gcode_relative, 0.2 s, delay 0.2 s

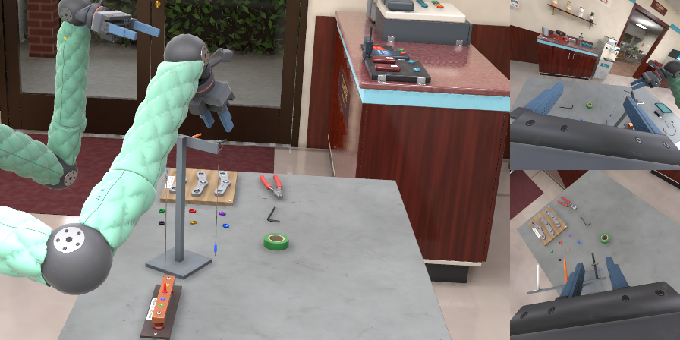R 756 191 1151, 25 54 -80, 90 -43 0, 40. L 504 539 1265, 94 -28 -18, -27 -96 9, 110. Camera 1018 -1559 1684, -9 94 -34, 99 12 5

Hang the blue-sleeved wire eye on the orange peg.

T1 G91 G1 X0.0 Y-0.1 Z0.0
T2 G91 G1 X0.1 Y0.0 Z0.0
